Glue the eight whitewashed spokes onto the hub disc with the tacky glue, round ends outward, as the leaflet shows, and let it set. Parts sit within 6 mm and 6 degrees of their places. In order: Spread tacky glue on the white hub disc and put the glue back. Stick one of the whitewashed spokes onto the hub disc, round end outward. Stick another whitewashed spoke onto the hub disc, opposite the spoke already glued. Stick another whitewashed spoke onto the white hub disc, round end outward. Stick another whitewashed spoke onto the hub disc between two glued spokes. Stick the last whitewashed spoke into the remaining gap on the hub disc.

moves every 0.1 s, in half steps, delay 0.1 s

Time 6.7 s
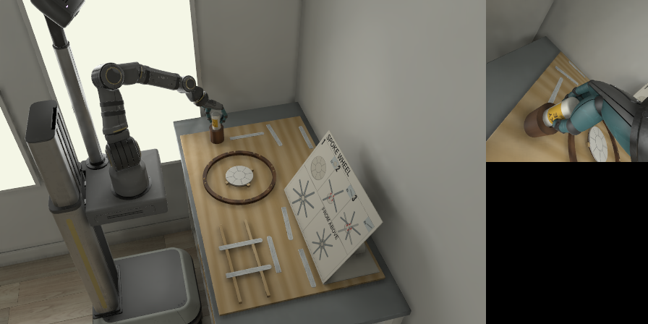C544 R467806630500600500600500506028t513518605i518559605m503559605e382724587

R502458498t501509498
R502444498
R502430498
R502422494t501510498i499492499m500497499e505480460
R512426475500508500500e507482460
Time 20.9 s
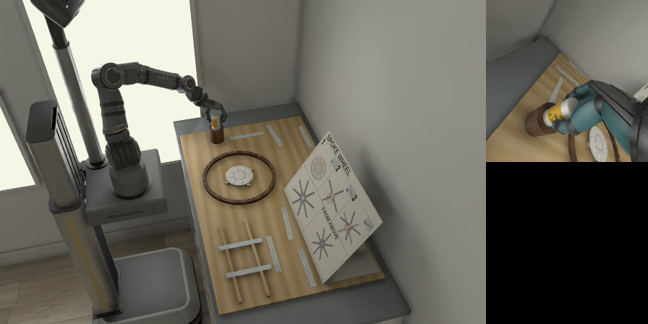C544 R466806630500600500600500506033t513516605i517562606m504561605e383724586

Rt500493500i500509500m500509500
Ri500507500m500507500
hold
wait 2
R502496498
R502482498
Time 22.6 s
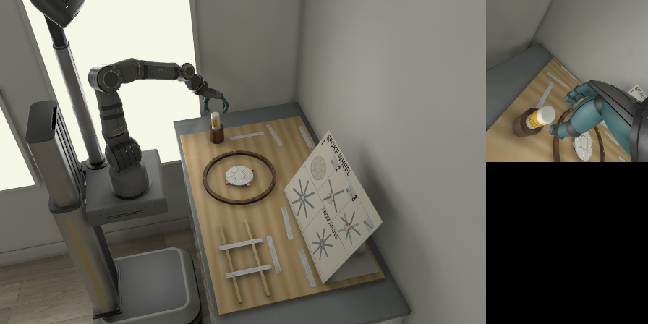C544 R468791628500600500600500506048t513509605i517570606m504570605e384719576

hold
Rt500498500i500503500m500496498
Rt500492501i498509501m500484491
Rt500485500i497515499m500473477
Rt500483499i496515498m501472466
Rm502483467
Ri498505498m501493479
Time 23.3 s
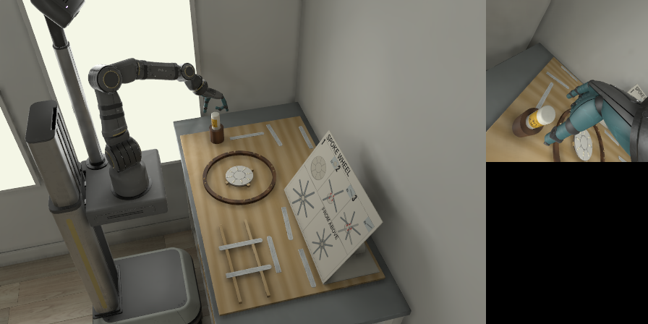C544 R468791628500600500600500506058t512492604i514587604m505538572e384719576

hold
Rm500499497
hold
Rm500500499
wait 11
R513504467t500505501i500498500
R525510436500498500500t500509499i500494497
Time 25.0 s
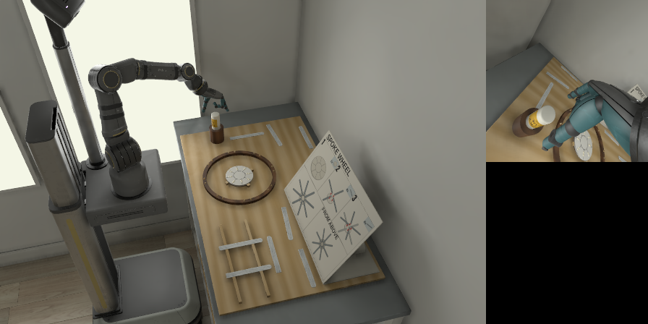C544 R468791628500600500600500506058t512490603i513585605m505536562e384719576

R536516400t500513495i500489491
R541520383500496500500t500513488i500491489
R544520373t500511488i500491488
R546518371t501511491i501491493
R546514369500498500500t501511496i501490496
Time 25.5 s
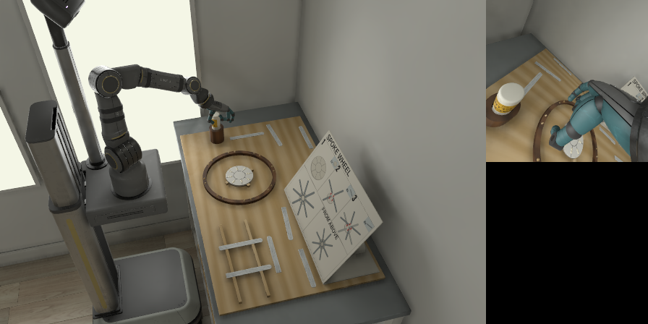C544 R476795605500600500600500508032t513508593i513570594m505536562e387716565

R546512369t501510498i501491499
R546512369500498500500t500505499
R548512369498498500500i500496500
R547512367498496500500
R547510367
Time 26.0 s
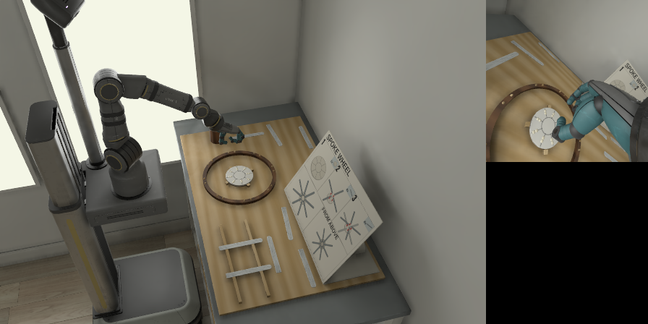C544 R486798577500600501600500510017t514518590i514559592m505536562e393714557

R546510369
R546510369498498500500t500501500i500497499m500500499
R546512369498496500500i500500499m501500500
R546512369t501500500i500499500m501500500
R546512371t501501500i500501500m500500501
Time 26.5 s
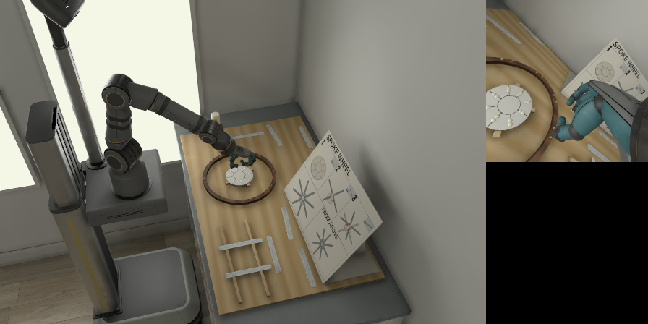C544 R496800548500600500599500512015t513519590i514558591m505536562e404716549

R546514371500496498500
R544516371t500501500i500501500e554526430
R544518371500496500500
R546522373
R546526375498498500500
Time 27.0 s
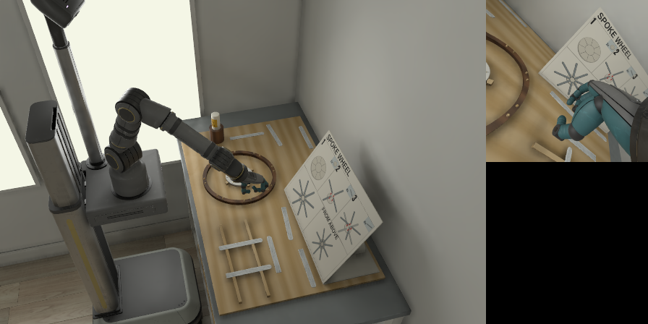C544 R505803522500600501599500514015t514520590i514558591m505536563e414720537

R546532375498498498500
R544538377498496498500
R541550383
R539562391
R529574416500498500500
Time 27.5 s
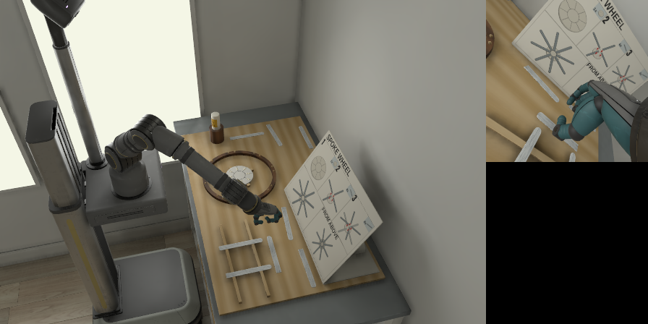C544 R516812492500600500599500517015t514520590i514559591m505536563e429738518

R520578445
R510564473
R505542490
R502520500
hold
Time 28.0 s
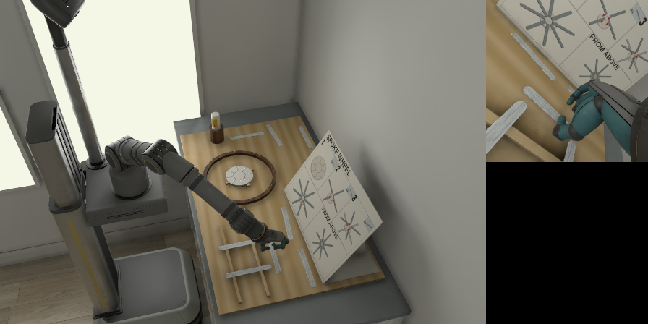C544 R519826482500600500598500518015t514520590i514559591m505536563e433748512

hold
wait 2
R500500500
R500502500
R504516502
R506530504500498500500
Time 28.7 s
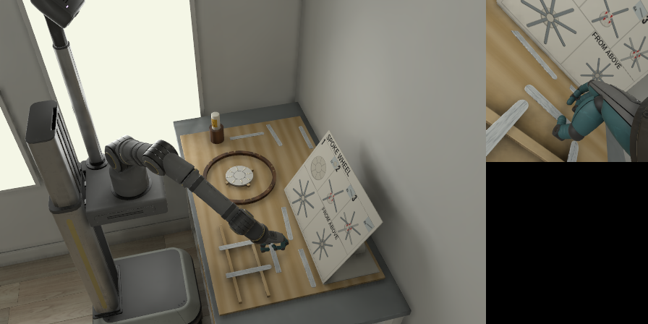C544 R519827483500600500598500518015t514520590i514559591m505536563e433749512

R506536504
R502532502
R500520500
R500510500
hold
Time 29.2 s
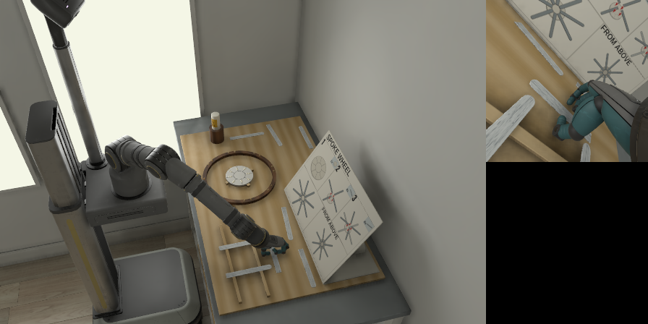C544 R520833483500600500598500519015t514520590i514558591m505536563e435752511

hold
hold
Ri500501501
Rt500505500i500496501
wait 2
Ri500495500
hold
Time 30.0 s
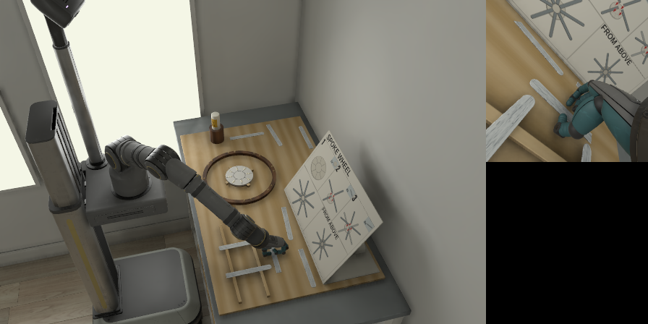C544 R520833483500600500598500519009t514524590i515555591m505536563e435752511

Rt500502500i500495500
Ri500496501
Rt500502500i500496501
Rt500499500i500499500
Rt501502498i501498498m500500498
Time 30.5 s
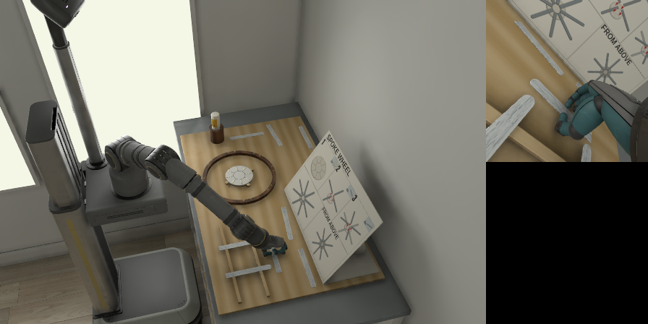C544 R520833483500600500598500519005t514525591i515550592m505536563e435752511

Rt501505497i501496497m500500497
hold
R500494502t501506498i501494498m500500497
R500482502m500500497
R495464510498494500500
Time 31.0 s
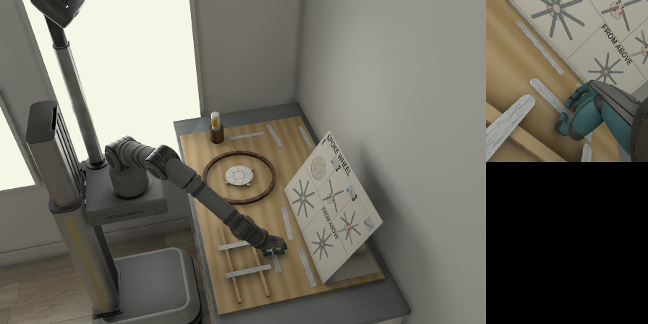C544 R520833483500600500598500519005t515525590i516550591m505537559e434752511

R486448525498480500500m500500497
R470444550500466500500
R454446573500454500500
R443456592502448500500t500507497m500500498
R438466603500444500500
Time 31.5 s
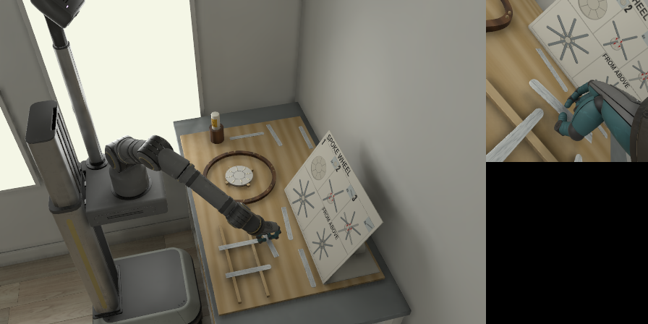C544 R513822494500600499591500542005t515525591i516550592m505537555e428741513

R435474607502442500500
R433480609502442502500m500501498
R433484607502444502500
R433488609500444502500
R433492609500442500500
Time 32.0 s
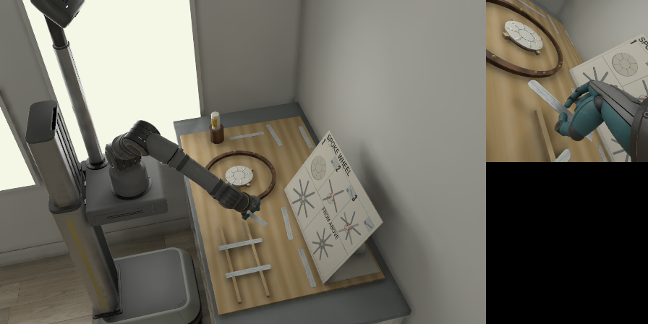C544 R498817518500600499565500576006t514525590i516550592m505538553e420731518

R433494609502442500500
R433498609502444502500
R433500609502444502500
R433502609500444502500
R433504609500444500500
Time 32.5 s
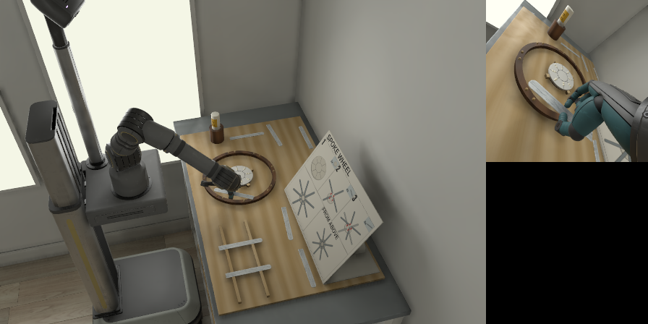C544 R485817540500600500531500595006t514525590i516550592m505538553e416726523

R433510607500444500500
R436516605502444502500
R440524596502446502500
R449534582502452502500
R465538557500464500500
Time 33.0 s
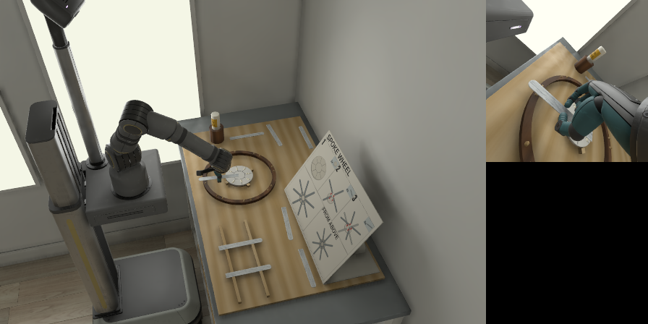C544 R471820563500600500489500599006t514525590i516550592m505538553e416723529

R482536529
R495526510
hold
hold
hold
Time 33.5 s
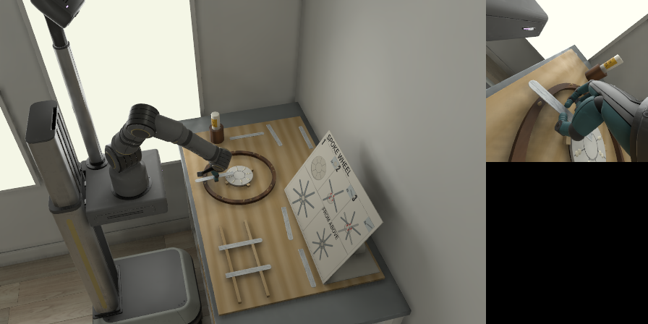C544 R467826568500600500477500597006t514525590i516550592m505538553e421726529

R500510500500502500500
R498522500500504500500
R498524500
R500518498
R502510498
hold
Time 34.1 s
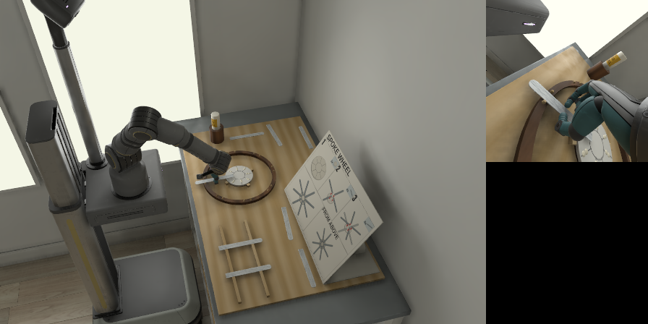C544 R467830568500600500479500598006t514526590i516550592m505538553e423728527

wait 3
Rt500503499i500497499
Rt499500500i500499500
Rt500499500i500501500
Rt500498500i500502500
Rt500497500i500503500
Rt500496500i500504500
